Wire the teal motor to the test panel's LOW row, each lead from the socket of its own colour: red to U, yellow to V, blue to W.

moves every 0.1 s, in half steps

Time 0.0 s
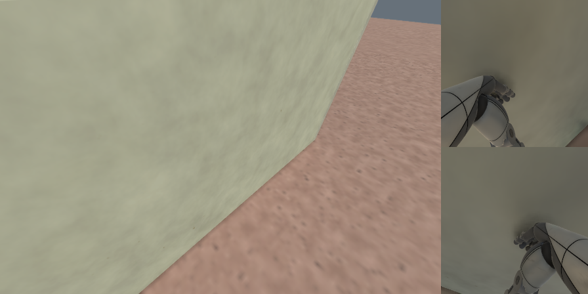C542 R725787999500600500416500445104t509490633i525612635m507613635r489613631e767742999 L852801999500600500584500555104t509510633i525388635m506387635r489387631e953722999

R502498502 L502498502
B499502500
B497506500
B493512500
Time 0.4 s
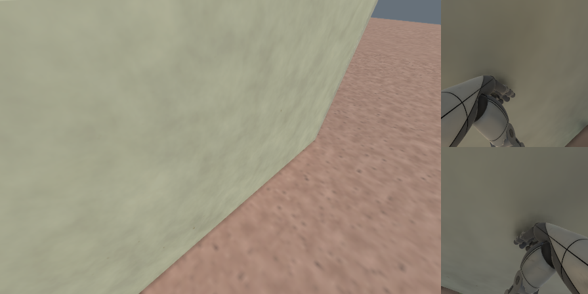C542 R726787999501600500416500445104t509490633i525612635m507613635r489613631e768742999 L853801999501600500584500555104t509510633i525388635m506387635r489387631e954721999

L506500498 B489519500
B485525500
B482531500
B478537500
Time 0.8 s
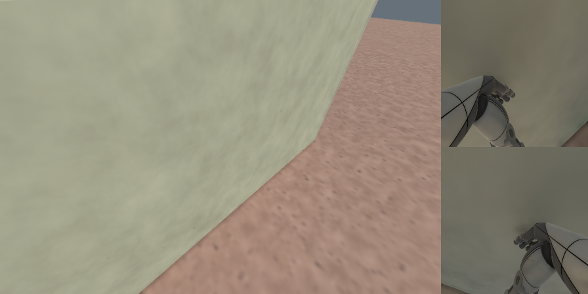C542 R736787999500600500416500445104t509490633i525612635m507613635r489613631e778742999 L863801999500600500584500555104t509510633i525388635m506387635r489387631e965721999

B476542500
B473547500
R504498498 B471551500
B468555500
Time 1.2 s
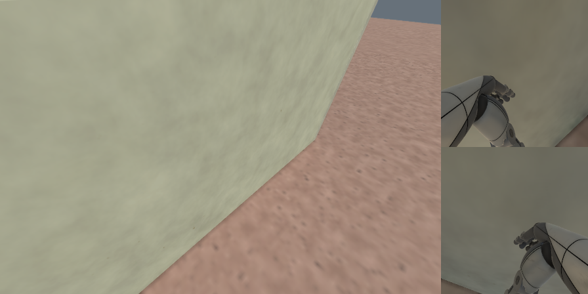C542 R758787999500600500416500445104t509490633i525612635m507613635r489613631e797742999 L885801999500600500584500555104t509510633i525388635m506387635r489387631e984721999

B466558501
B464562501
B463563500
B463565500
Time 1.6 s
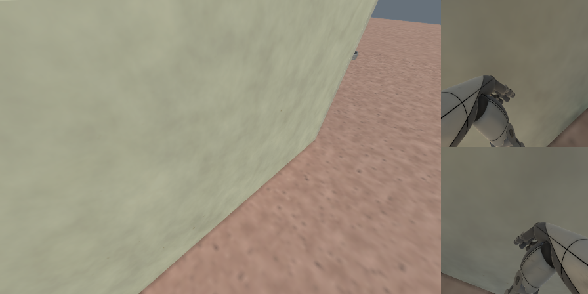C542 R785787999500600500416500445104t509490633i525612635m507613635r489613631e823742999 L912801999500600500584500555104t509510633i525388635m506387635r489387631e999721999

B462566500
B462566500
B462565500
B462565500
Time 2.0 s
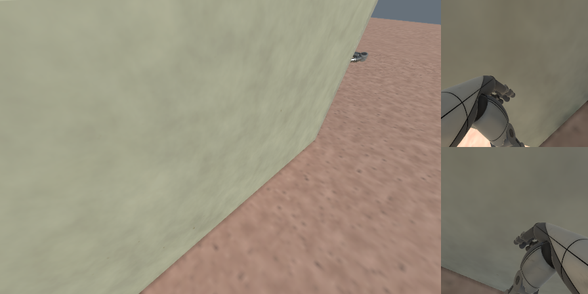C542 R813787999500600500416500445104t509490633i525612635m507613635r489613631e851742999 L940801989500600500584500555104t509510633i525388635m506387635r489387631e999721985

B463564500
B465561500
B467557501
B468554501
